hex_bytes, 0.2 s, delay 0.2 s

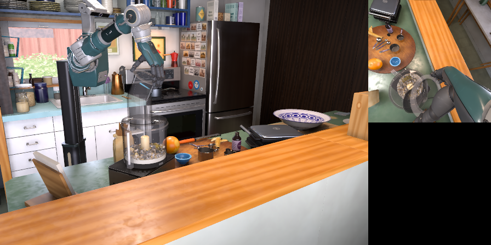R -139 137 1086, -39 87 29, 86 46 -23, 96, tips 15 -14 122, 22 105 125, 4 97 126, -12 97 122, -28 97 106. Base. Camera 612, 0 27 96, 100 -1 0

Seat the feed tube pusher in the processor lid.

8008008008008008001D6800800800800800800800800800800800800800800800800800800
